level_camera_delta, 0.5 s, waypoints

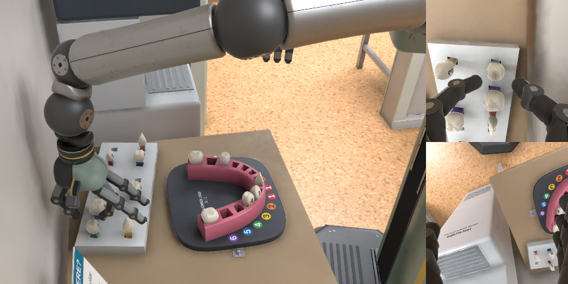R 153 519 1007, 0 100 0, -12 0 -99, 126, tips 0 -75 145, 23 74 147, 0 74 147, -23 74 147. L -222 700 647, -1 100 0, -100 -1 1, 33, tips 0 26 145, 23 -103 129, 0 -24 146, -23 -102 129. Camera 790, 1 63 78, 100 -2 0

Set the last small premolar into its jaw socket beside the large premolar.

R500500500 L502528501500499500501t500500500i500500500m500501500r500500500
